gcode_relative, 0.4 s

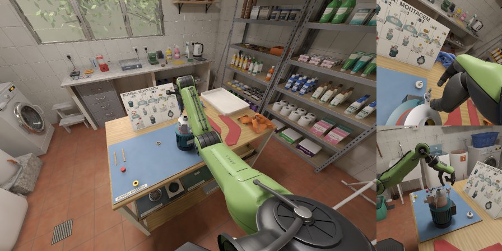R 721 -297 289, 0 0 -100, 94 -34 0, 20, tips 15 23 124, 15 71 126, 7 44 74, -10 40 66. Base. Head -27 42. Camera 125 -38 727, 66 -34 -67, -45 -89 0

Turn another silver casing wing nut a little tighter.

G91 G1 X0.6 Y0.2 Z-1.6 A-3.9 B1.4 C6.0 S19.2
